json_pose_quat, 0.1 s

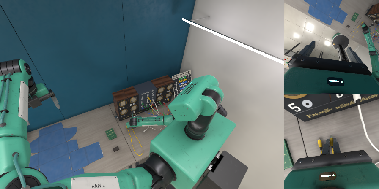R 645 -147 17, 45 -19 -87, -39 -92 0, 11. L 528 399 780, 0 0 -100, 0 -100 0, 110. Base. Camera -34 391 1283, 50 -50 -70, -70 -71 1
{"right": {"position": [0.645, -0.147, 0.017], "rotation": [0.050, 0.948, -0.190, 0.249], "gripper": 0.011}, "left": {"position": [0.528, 0.399, 0.780], "rotation": [0.001, 1.000, 0.000, -0.001], "gripper": 0.110}, "base": [0.000, 0.000, 0.000]}

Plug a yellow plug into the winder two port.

{"right": {"position": [0.643, -0.147, 0.017], "gripper": 0.000}, "left": {"rotation": [0.000, 1.000, 0.000, -0.001]}}
